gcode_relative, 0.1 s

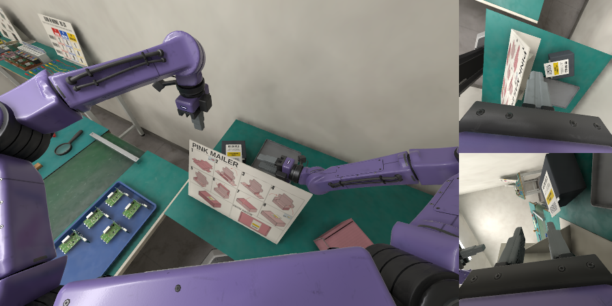R 463 -173 964, 61 75 -26, -17 -20 -97, 40. L 504 50 1152, 0 0 -100, 89 -46 0, 0. Base. Head -6 55. Camera 123 -7 1531, 57 -6 -82, -10 -99 0

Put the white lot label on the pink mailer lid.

M100 (base) 1.4 0.0 0.6
